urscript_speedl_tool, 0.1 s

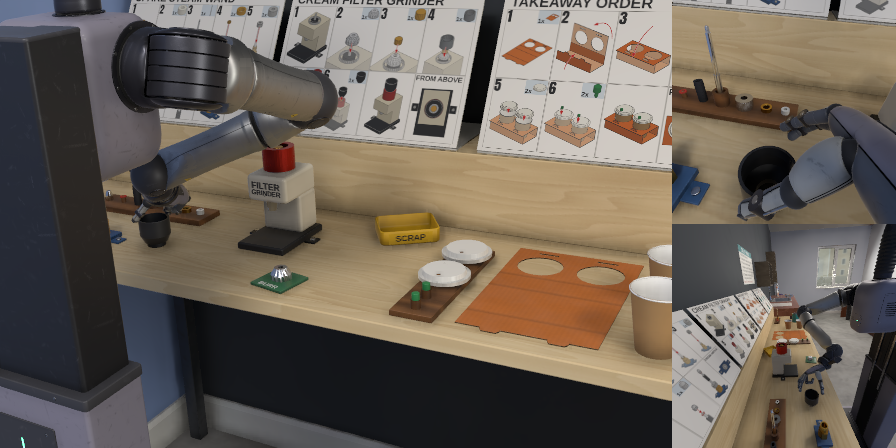R -361 535 1550, -53 72 45, 65 0 76, 76, tips 13 -5 104, 20 84 105, 5 84 105, -9 33 55. Base. Camera 603, -2 35 94, 100 5 0

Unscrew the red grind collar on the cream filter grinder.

speedl(in_tool([0.035, 0.099, -0.185, -0.16, -0.52, 0.42]), a=5)
rq_move(12)
set_thumb([0.000, 0.000, 0.000])
set_index([0.000, 0.000, 0.000])
set_middle([0.000, 0.000, 0.000])
set_ring([0.000, 0.000, 0.000])
set_base([0.000, 0.000, 0.00])
